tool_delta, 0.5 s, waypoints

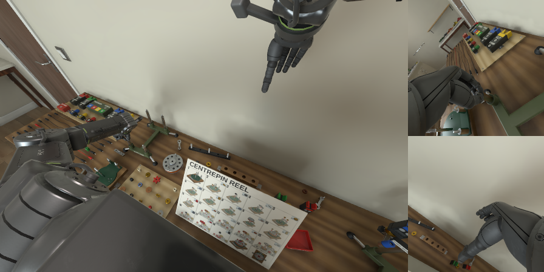R 149 175 318, 0 100 0, 47 0 88, 81, tips 13 -10 103, 18 89 104, 3 90 105, -11 90 102, -24 88 86. L -418 643 518, 0 100 0, 91 0 -42, 2, tips 12 -30 104, 20 -45 105, 5 -45 104, -9 -34 51, -18 -33 46. Base. Head 28 50. Camera 1585, 0 77 64, 100 0 0

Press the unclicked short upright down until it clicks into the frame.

R500500500500500500500 L500501514500500500498t502487497i499505499m500503499r500498498l501499498 B500500500
